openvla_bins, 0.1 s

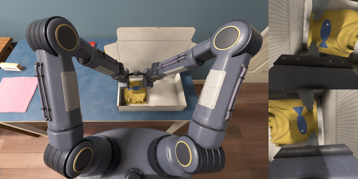R 56 -46 819, -26 19 95, 3 -98 21, 0. L -38 -45 821, 19 19 96, 3 98 -20, 0. Base. Head 0 60. Camera 737, 0 -49 -87

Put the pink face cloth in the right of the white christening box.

128 127 123 128 129 130 60 128 127 123 126 127 126 60 128 128 128 128 128
